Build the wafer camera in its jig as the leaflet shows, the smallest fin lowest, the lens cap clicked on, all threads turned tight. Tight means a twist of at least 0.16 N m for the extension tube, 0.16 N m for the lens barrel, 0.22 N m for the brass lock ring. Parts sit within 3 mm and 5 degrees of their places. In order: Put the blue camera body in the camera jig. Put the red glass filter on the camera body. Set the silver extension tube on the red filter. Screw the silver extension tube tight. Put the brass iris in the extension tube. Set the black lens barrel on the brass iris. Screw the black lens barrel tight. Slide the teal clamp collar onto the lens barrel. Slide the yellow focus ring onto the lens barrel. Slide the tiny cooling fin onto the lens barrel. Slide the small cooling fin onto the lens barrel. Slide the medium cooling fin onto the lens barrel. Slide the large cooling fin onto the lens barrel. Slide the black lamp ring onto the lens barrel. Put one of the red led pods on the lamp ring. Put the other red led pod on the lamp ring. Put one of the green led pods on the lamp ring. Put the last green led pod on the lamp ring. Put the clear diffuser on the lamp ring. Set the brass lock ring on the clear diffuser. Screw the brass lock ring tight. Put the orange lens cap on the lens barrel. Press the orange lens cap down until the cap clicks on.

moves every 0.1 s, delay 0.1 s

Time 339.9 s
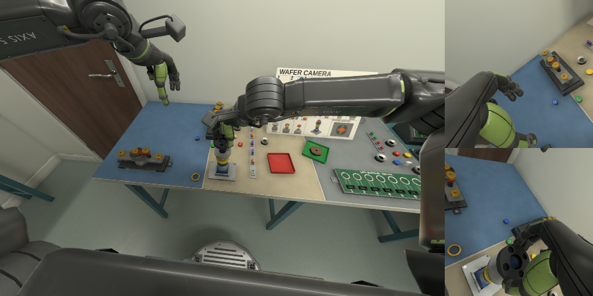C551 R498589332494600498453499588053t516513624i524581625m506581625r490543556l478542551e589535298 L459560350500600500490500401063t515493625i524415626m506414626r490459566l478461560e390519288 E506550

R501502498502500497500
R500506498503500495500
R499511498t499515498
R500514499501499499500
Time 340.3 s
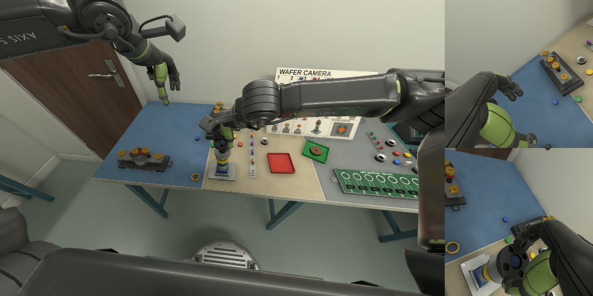C551 R498591332499600501453499588053t516513624i524581625m506581625r490543556l478542551e586535299 L459560350500600500490500401063t515493625i524415626m506414626r490459566l478461560e390519288 E506550

R501515499
R502513498
R501509498
R501506499
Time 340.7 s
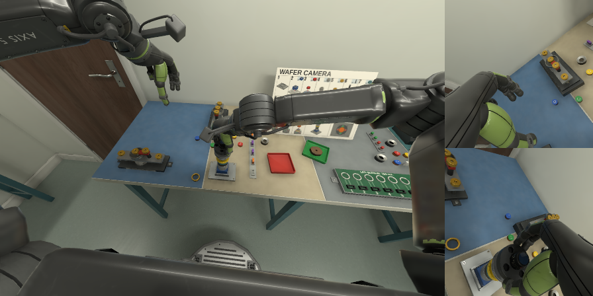C551 R499598331499600501452499588053t515513624i524581625m506581625r490543556l478542551e586539300 L459560350500600500490500401063t515493625i524415626m506414626r490459566l478461560e390519288 E506550

R501504499
R501503499
hold
hold
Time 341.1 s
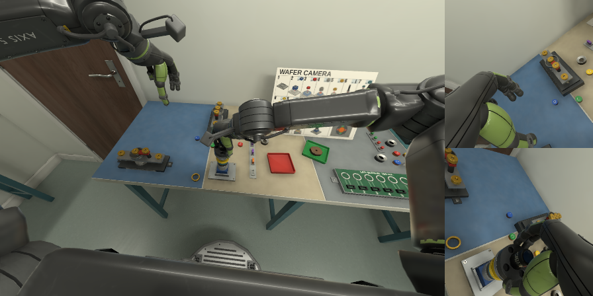C551 R498599332499600501452498588053t515512624i524580625m506581625r490543556l478542551e586540300 L459560350500600500490500401063t515493625i524415626m506414626r490459566l478461560e390519288 E506550

hold
Rt501508500i499497500m500496500
R501500499t500501500i500500501m500499500
Rt500498500i500502500m500502500
Rt500496500i500504500m500504500
Rt500492500i500509500m500509500r500499502l500499501
R501498499r500497503l501497503
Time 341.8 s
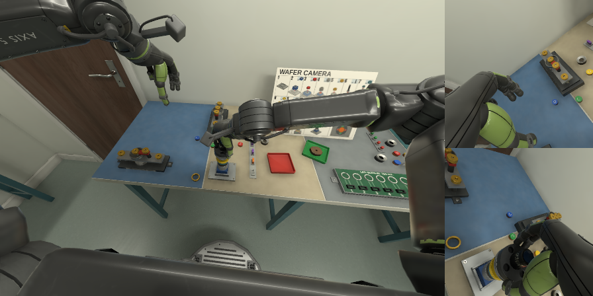C551 R499600332499600501452499588060t515509624i524584626m506584626r490543556l478542551e586540300 L459560350500600500490500401063t515493625i524415626m506414626r490459566l478461560e390519288 E506550

R501494499t500496500i500504500m500504500r500498506l500498505
R503490500r500499504l500499503
R508487503r500500503l500500502
R514485506r500500502l501500502
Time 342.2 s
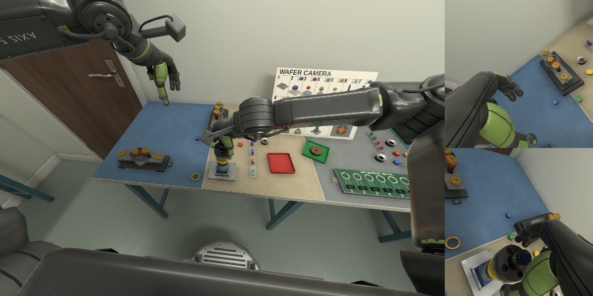C551 R499597332499600501452499588072t515503624i524590626m506590626r490540561l478539555e588538299 L459560350500600500490500401063t515493625i524415626m506414626r490459566l478461560e390519288 E506550

R519482509r500500502
R522482510r500500502
R515488506r500500502l500500502
Rr500500502
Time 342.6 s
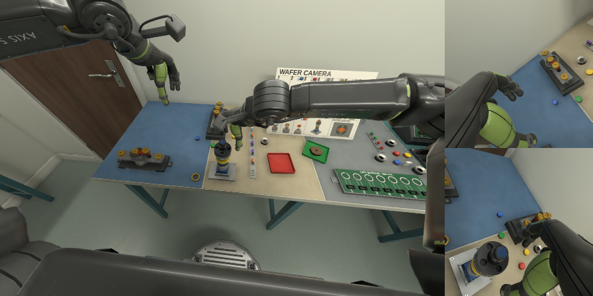C551 R507590336499600501452499588072t515503624i524590626m506590626r490540564l479539557e594536295 L459560350500600500490500401063t515493625i524415626m506414626r490459566l478461560e390519288 E506550

Rr500500502l500500502
hold
hold
R501499499
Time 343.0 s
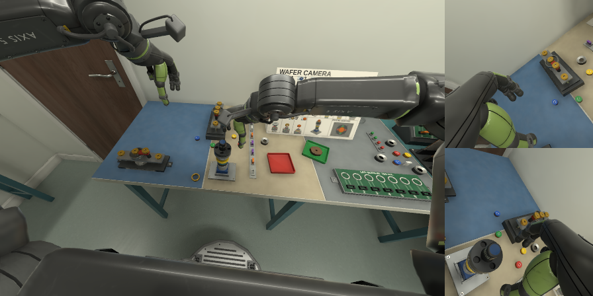C551 R507590336499600501452499588072t515503624i524590626m506590626r490540566l478539560e594536295 L459560350500600500490500401063t515493625i524415626m506414626r490459566l478461560e390519288 E506550

R507500498500502500500
R517501496500506500500
R530502494500511500500
R544503492500515500500e529500478
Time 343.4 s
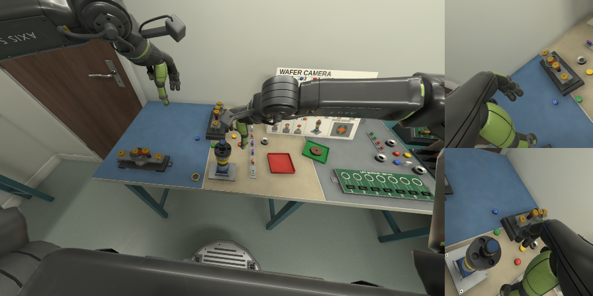C551 R510590336499600501456499590072t515503624i524590626m506590626r490540566l478539560e596536293 L459560350500600500490500401063t515493625i524415626m506414626r490459566l478461560e390519288 E506550

R553504491500517500500
R556505490499519500500
R556505490499519499500
R556505490500519499500
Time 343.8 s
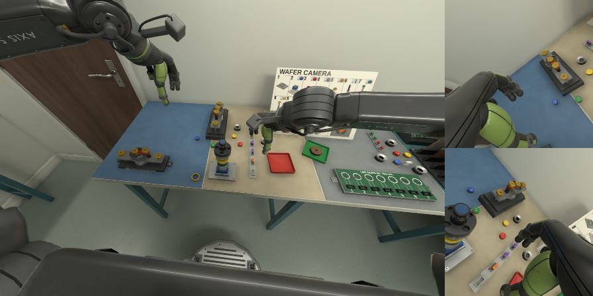C551 R534593332499600501483499599072t515503624i524590626m506590626r490540566l478539560e613538279 L459560350500600500490500401063t515493625i524415626m506414626r490459566l478461560e389519288 E506550

R552505491499518499500
R545504492499515500500
R531502494500511500500e512503479
R514501497
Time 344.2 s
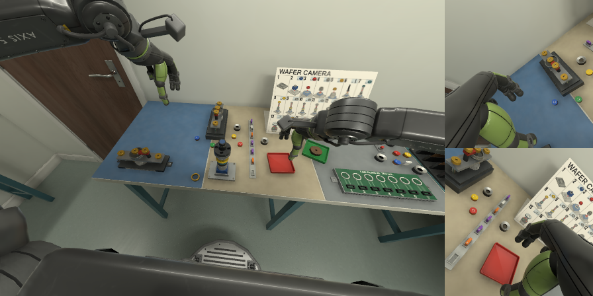C551 R556595328499600500508500600072t515503624i524590626m506590626r490540566l478539560e622541266 L459560350500600500490500401063t515493625i524415626m506414626r490459566l478461560e389519288 E506550

hold
hold
hold
hold
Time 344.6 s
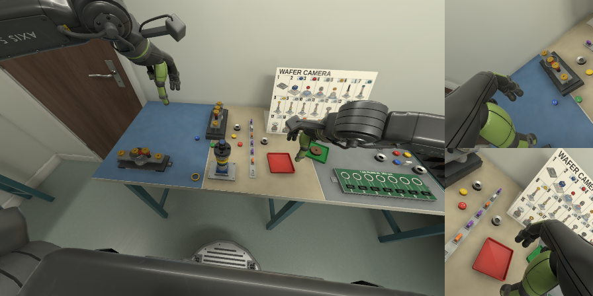C551 R557595328500600500510500599072t515503624i524590626m506590626r490540566l478539560e622541265 L459560350500600500490500401063t515493625i524415626m506414626r490459566l478461560e389519288 E506550

R499498498
hold
hold
hold
B500498504
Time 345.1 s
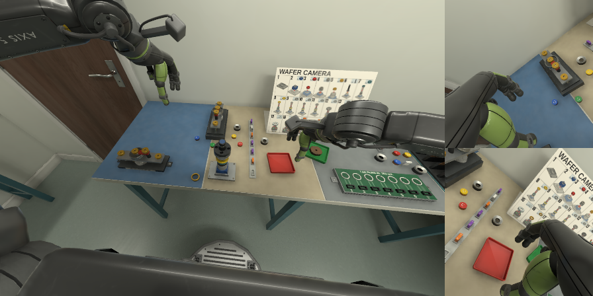C551 R557595328500600500510500599072t515503624i524590626m506590626r490540566l478539560e622541265 L459560350500600500490500401063t515493625i524415626m506414626r490459566l478461560e389519288 E506550

B499492517
R500499499 B497484534
B496476549
R503499497500500500500 B496470559
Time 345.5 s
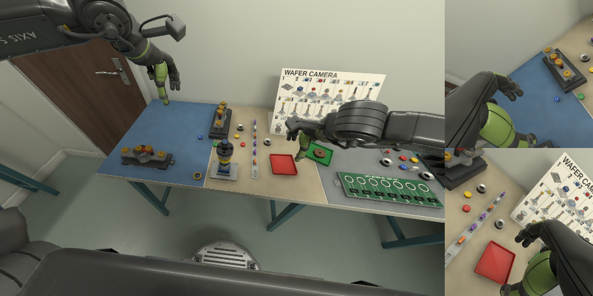C551 R557595328500600500510500599072t515503624i524590626m506590626r490540566l478539560e624541267 L459560350501600500490500401063t515493625i524415626m506414626r490459566l478461560e391519285 E506550

B496467566
B496468565
B496472558
B497477548
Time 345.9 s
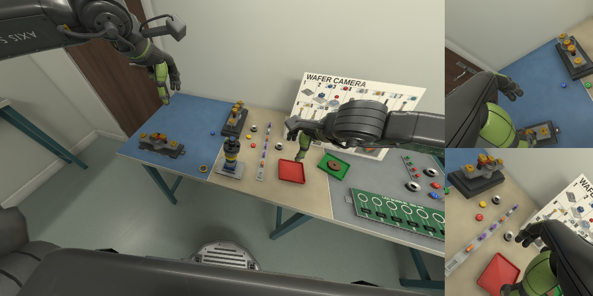C551 R557595328500600500510500599072t515503624i524590626m506590626r490540566l478539560e621541266 L459560350500600500490500401063t515493625i524415626m506414626r490459566l478461560e389519289 E506550

B498484533
B499493516
hold
hold
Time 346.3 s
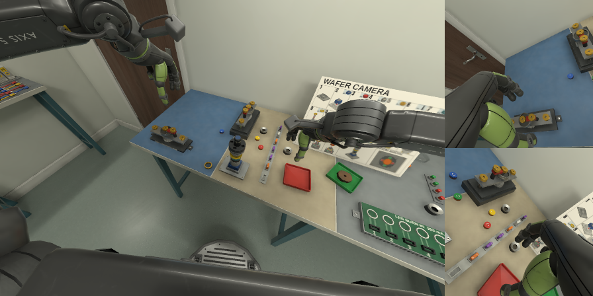C551 R556595328500600500510500599072t515503624i524590626m506590626r490540566l478539560e620541266 L459560351500600500490500401063t515493625i524415626m506414626r490459566l478461560e388519288 E506550

hold
R501499499
hold
hold
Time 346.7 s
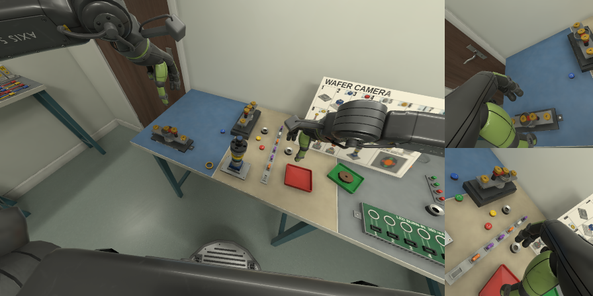C551 R557595328500600500510500599072t515503624i524590626m506590626r490540566l478539560e622541266 L459560350500600500490500401063t515493625i524415626m506414626r490459566l478461560e390519288 E506550

hold
hold
hold
Rt500499500i499502500m500497499
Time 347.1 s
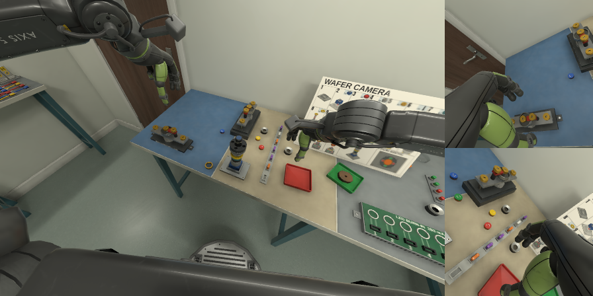C551 R557595328500600500510500599072t515503624i524590626m506590626r490540566l478539560e622541266 L459560350500600500490500401063t515493625i524415626m506414626r490459566l478461560e389519288 E506550

Rt500495500i496507500m499479492
Rt500489500i494512499m499462476
Rt500487499i493513498m500461459
Rt501490499m501476459
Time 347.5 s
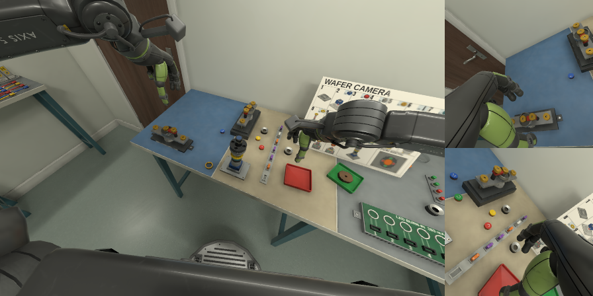C551 R557595328500600500510500599069t515495624i519600625m505559609r490540566l478539560e622541266 L459560350500600500490500401063t515493625i524415626m506414626r490459566l478461560e389519288 E506550

Rm501492478
Rm501498493
Ri499500500m500500496
R501499499t499503501i499497501
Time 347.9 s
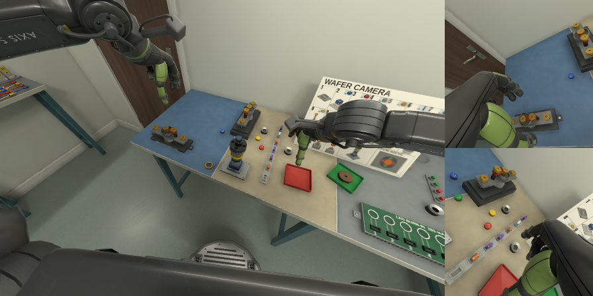C551 R557595328500600500510500599072t516488623i516606624m506544578r490540566l478539560e622541266 L459560350500600500490500401063t515493625i524415626m506414626r490459566l478461560e389519288 E506550

R509501497500507500500t499515501i499489501
R520503495500515500500i500489501
R536506492501526500500t500512500i500487500
R549508489501535499500t500510499i500488500
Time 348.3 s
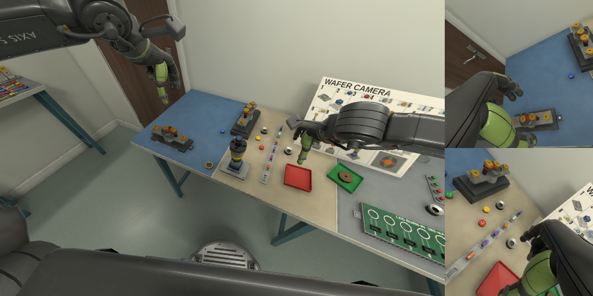C551 R563596327500600500525500597052t515502625i515594625m506544574r490540566l478539560e624543262 L459560350500600500490500401063t515493625i524415626m506414626r490459566l478461560e389519288 E506550

R556510488501540499500t500513500i500487500
R557510488501541499500t500514500i500487500
R558510489500542499500t500512500i500488500e504504489
R558509489500542498500t500509500i500488500
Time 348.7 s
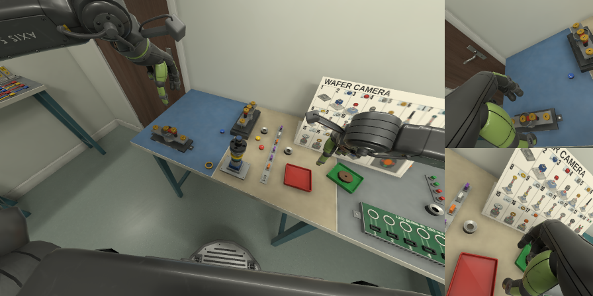C551 R584600323500600502570499572033t515514624i515580625m506544574r490540566l478539560e626546257 L459560350500600500490500401063t515493625i524415626m506414626r490459566l478461560e389519288 E506550

R557509489500542498500t500508500i500495500
R557511488500543498500t500502500i500495500
R558510488500543498500t500503500i500496500
R558510488500541498500t500501500i500497500
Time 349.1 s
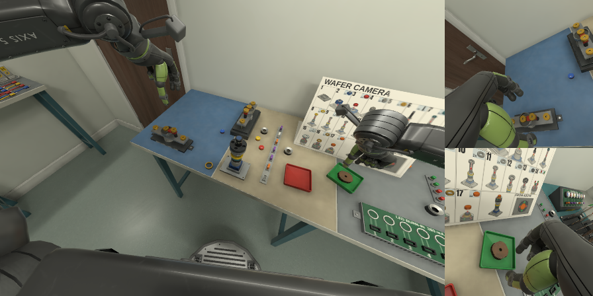C551 R612606317503600501600497508018t515524624i515569625m506544574r490540566l478539560e628549252 L459560350500600500490500401063t515493625i524415626m506414626r490459566l478461560e389519288 E506550

R557510488499529499500t501507499i501494499m500500498r500500498l500500498
R557509489500514499500t500501500i500499500m500499500r499500500l501500500
R557509488500504499500t500504499i500495499m500500499r500500499l501500500
R557509488t499499500i499502500m500500501r500500501
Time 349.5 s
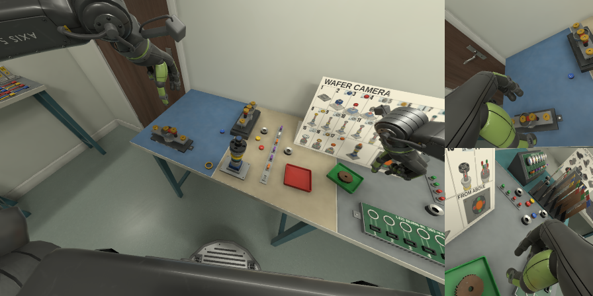C551 R637611312504600499596496473012t515528624i516565625m506543573r490540565l479539559e630552245 L459560350500600500490500401063t515493625i524415626m506414626r490459566l478461560e389519288 E506550

R557510489t500499500
R556510489
R556509489
R556509489
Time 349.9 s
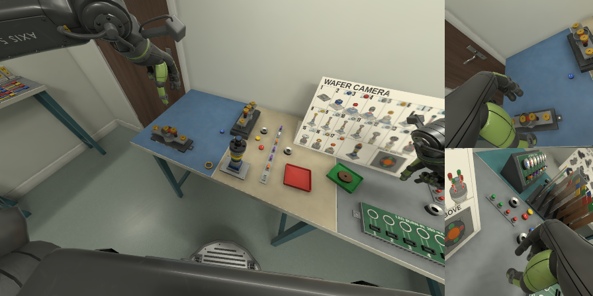C551 R663616307504600498596496472013t515527624i515567625m506543574r490540566l479539559e631554239 L459560350500600500490500401063t515493625i524415626m506414626r490459566l478461560e389519288 E506550

R556509490e500499502 Le500500500
R556509490
R550506492501499499500
R539506493
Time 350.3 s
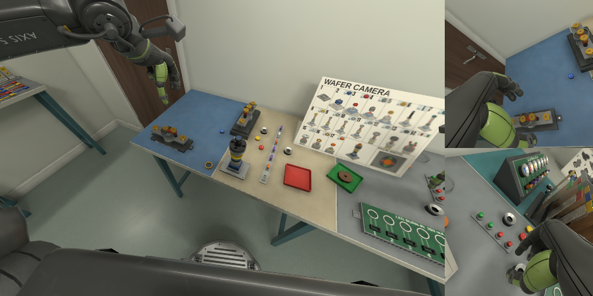C551 R687620302504600498596496472013t515527624i515567625m506543574r490540566l479539559e630554242 L459560350500600500490500401063t515493625i524415626m506414626r490459566l478461560e389519288 E506550

R523502497
R508499499
hold
hold
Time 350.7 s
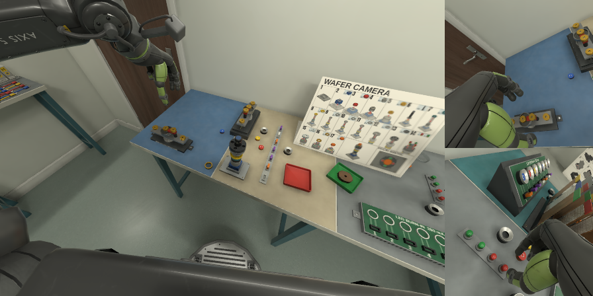C551 R696622300504600498596496473013t515527624i515567625m506543574r490540566l479539559e630555244 L459560350500600500490500401063t515493625i524415626m506414626r490459566l478461560e389519288 E506550

hold
hold
R498499500
R497499501
hold
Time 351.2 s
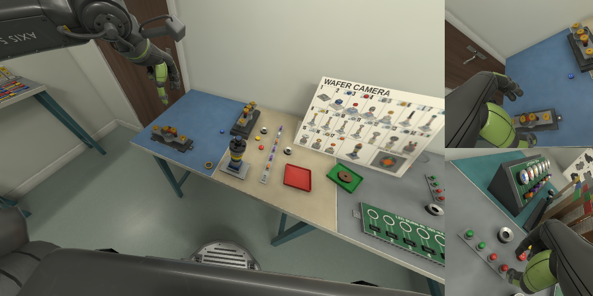C551 R696622300504600499596496473013t515527624i515567625m506543574r490540566l479539559e630555244 L459560350500600500490500401063t515493625i524415626m506414626r490459566l478461560e389519288 E506550

hold
hold
R499507496
R500515493
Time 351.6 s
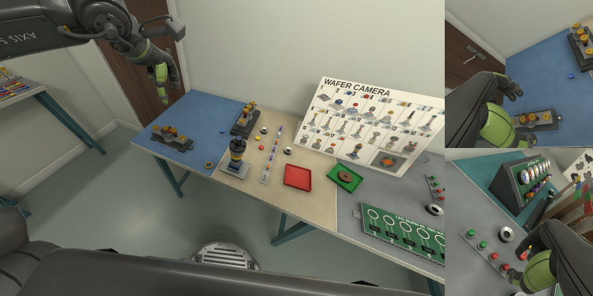C551 R696622301504600499596495473013t515527624i515567625m506543574r490540566l479539559e630555244 L459560350500600500490500401063t515493625i524415626m506414626r490459566l478461560e389519288 E506550

R500518494
R500516497
R499512500
R499509499
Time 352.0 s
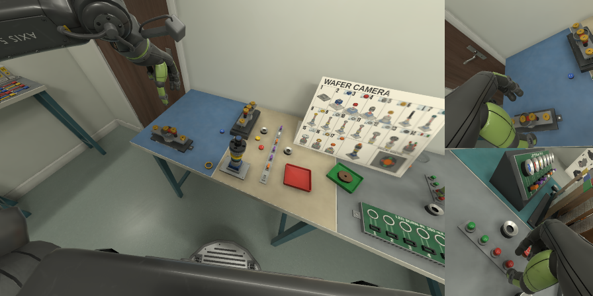C551 R696630299504600498596495473013t515527624i515567625m506543574r490540566l479539559e629557246 L459560350500600500490500401063t515493625i524415626m506414626r490459566l478461560e389519288 E506550

R498506499
R499503499
hold
hold
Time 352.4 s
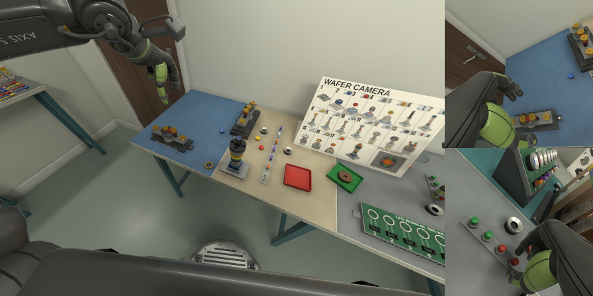C551 R696633299504600498596495473013t515527624i515567625m506543574r490540566l479539559e629558246 L459560350500600500490500401063t515493625i524415626m506414626r490459566l478461560e389519288 E506550

hold
hold
hold
R499497499
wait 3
R499499498t500504500i500497500
hold
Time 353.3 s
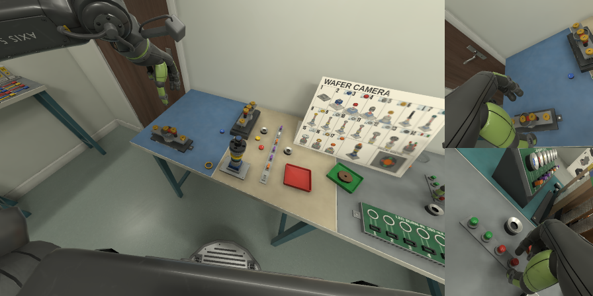C551 R696633299504600499596495473013t515527624i515567625m506543574r490540566l479539559e629558246 L459560350500600500490500401063t515493625i524415626m506414626r490459566l478461560e389519288 E506550

Ri500497500
R499498499t500503500i500496500
Rt500503500
Ri501496500
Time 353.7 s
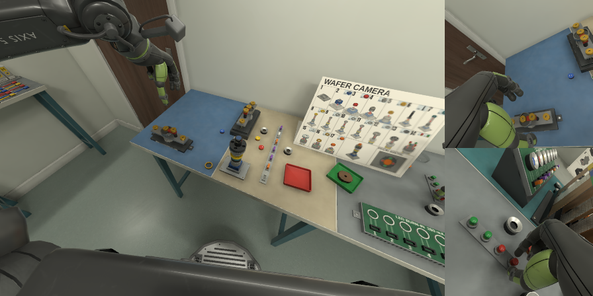C551 R696633298504600498596495473006t515532624i515562625m506543574r490540566l479539559e629558246 L459560350500600500490500401063t515493625i524415626m506414626r490459566l478461560e389519288 E506550

Rt500503500i501496500
Rt499503500i500496500
Rt500503500i500496500
Rt500501500i500499500
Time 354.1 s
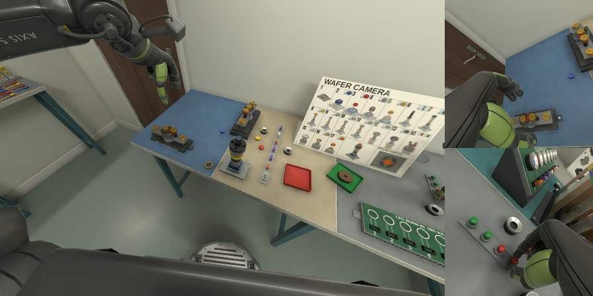C551 R696633299504600498596495473002t515534624i516559625m506543574r490540566l479539559e629558246 L459560350500600500490500401063t515493625i524415626m506414626r490459566l478461560e389519288 E506550

Rt501505498i501495498m500500499r500500499l500500499
Rt501509497i501491497m500500497r500500497l500500497
Rt501510496i501490496
Rt501510497i502490497m500500497r500500497l501500497
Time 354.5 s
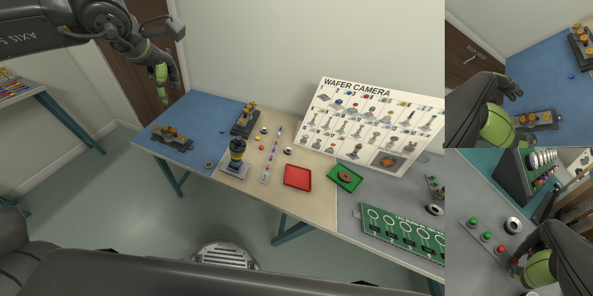C551 R696633298504600498596495473000t515535624i516557625m506544572r490540563l479539557e629558246 L459560350500600500490500401063t515493625i524415626m506414626r490459566l478461560e389519288 E506550

Rt501510497m500500497r500500497l501501498
Rm500500497l501501498
R499494499m500500497r500500497l500500498
R499490499
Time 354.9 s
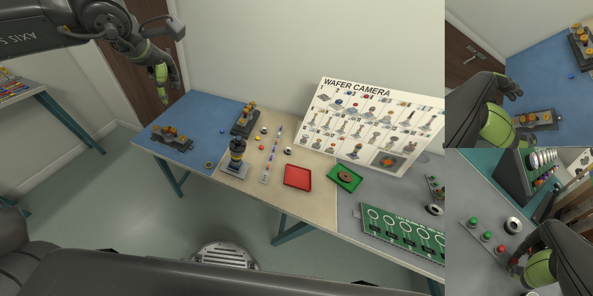C551 R696632298504600498596495473000t515536624i517557625m506544568r490540560l479540554e629557246 L459560350500600500490500401063t515493625i524415626m506414626r490459566l478461560e389519288 E506550

R499486499i501490496m500500497r500501497l500500498
R498483499
R491475498m500500497l500501498
R482467498m500500497r500501498
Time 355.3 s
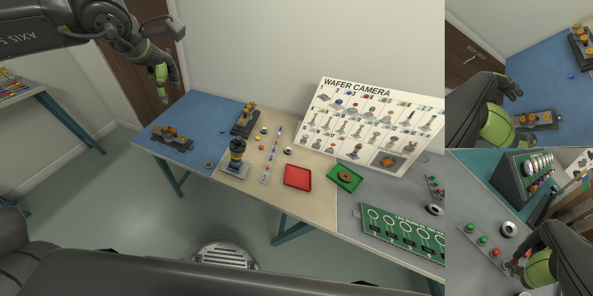C551 R695625298504600498596495473000t515535624i516557625m507544565r490541558l479540552e630555242 L459560350500600500490500401063t515493625i524415626m506414626r490459566l478461560e389519288 E506550

R473469499497503498500
R467476499493504496500
R459483502495499496500m500501499r499502499l500501500
R453487505500491498500
